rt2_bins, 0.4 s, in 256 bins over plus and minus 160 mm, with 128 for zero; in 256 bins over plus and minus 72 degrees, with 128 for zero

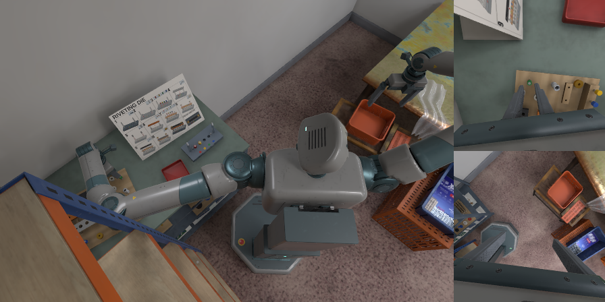R 452 -414 314, 0 0 -100, 0 -100 0, 128. L 166 854 86, 0 0 -100, -66 -75 0, 29. Base. Camera -231 247 1253, 42 4 -91, 4 -100 -3

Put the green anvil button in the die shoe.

0 128 128 128 128 128 128 0 128 127 109 128 128 129 198 128 128 128
